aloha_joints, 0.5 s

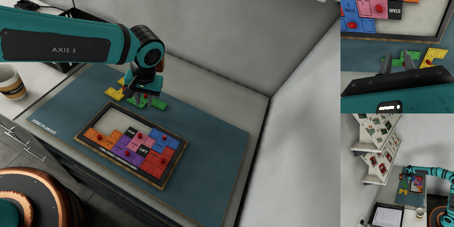R joints 14 5 107 0 68 -45, 668 -157 79, -1 0 -100, -51 86 0, 30. Camera 375 -462 614, 49 32 -81, 66 -74 11
[0.251, 0.092, 1.861, -0.003, 1.190, -0.780, 0.28]

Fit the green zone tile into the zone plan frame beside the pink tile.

[0.165, 0.169, 1.797, 0.001, 1.176, -0.692, 0.28]
